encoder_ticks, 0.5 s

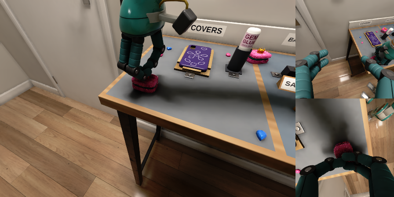R joints 84 35 -75 97 -99 84 123, 425 -26 33, 2 1 -100, -72 69 -1, 0, tips 0 -7 126, 12 3 126, -12 3 129. L joints 54 75 -28 114 -90 57 -88, 517 194 247, 52 -56 -64, -73 -68 1, 75, tips 0 46 146, 12 -45 147, -12 -45 147. Torso joints 484. Base. Head -6 45. Camera 187 -9 194, 71 -7 -70, -10 -99 0
2998,2444,1192,3153,916,3007,3443,0,0,-7,126,12,3,126,-12,3,129,2665,2899,1726,3340,1022,2692,1044,75,0,46,146,12,-45,147,-12,-45,147,484,0,0,2048,1982,2557

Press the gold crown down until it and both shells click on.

3006,2449,1197,3161,927,3017,3447,25,0,-24,131,12,20,130,-12,20,130,2669,2902,1730,3343,1024,2694,1046,75,0,46,146,12,-46,147,-12,-46,147,483,0,0,2048,1983,2556
